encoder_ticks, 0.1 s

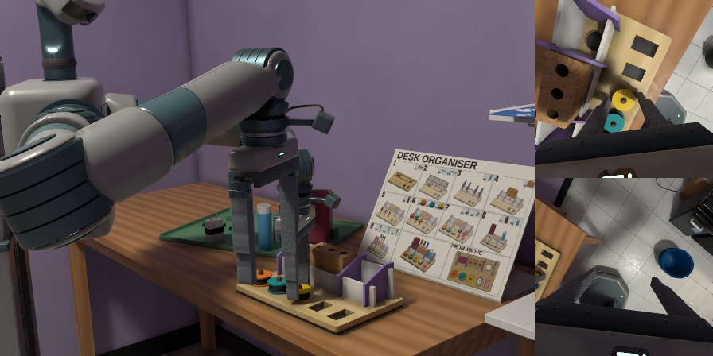R joints 88 92 -67 132 -76 105 -100, 349 -481 971, 0 0 -100, -63 -78 0, 128. L joints 82 7 -96 102 80 -85 63, 496 -78 764, 0 0 -100, -55 -84 0, 64. Torso joints 608. Base. Camera 158 -1353 1269, 21 96 -20, 97 -22 -4
3053,3100,1280,3552,1184,3244,915,128,2980,2129,955,3211,2962,1083,2762,64,608,0,0,2048

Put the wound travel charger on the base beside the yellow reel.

3053,3100,1280,3552,1184,3243,915,128,2995,2134,968,3221,2979,1072,2765,64,608,0,0,2048
